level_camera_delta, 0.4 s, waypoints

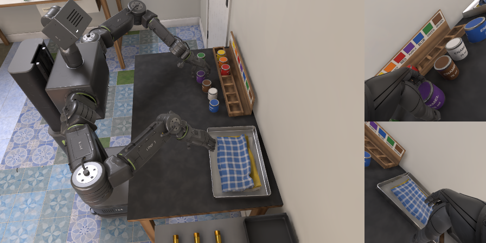R 24 846 542, 5 100 0, 100 -5 8, 72, tips 13 -3 104, 17 82 105, 3 82 105, -11 82 102, -23 82 89. L 48 957 1063, 9 100 0, -100 9 3, 65, tips 13 -1 105, 18 -78 106, 3 -78 106, -11 -78 102, -23 -79 90. Base. Camera 998, -4 79 62, 100 5 0

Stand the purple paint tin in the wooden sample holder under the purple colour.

R500500500500500500501t500499500i500501500m500500500r500500500l500500500 L500500500500500500473t500485500i500514500m500516500r500513500l500513502 B500500500
